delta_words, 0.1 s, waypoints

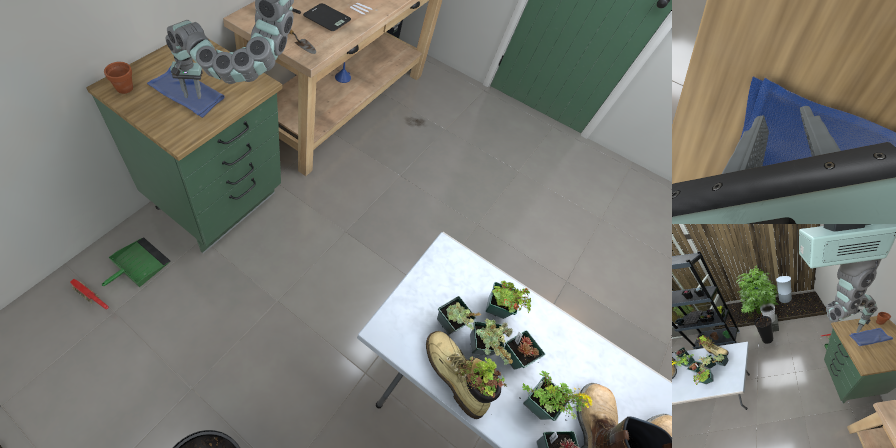R -512 1288 1492, 0 100 0, -100 0 -1, 42. Base. Camera 2268, 6 83 56, 100 -7 0

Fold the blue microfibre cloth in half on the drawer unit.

R right 19 down 32 near 40 ccw 8 B500500500
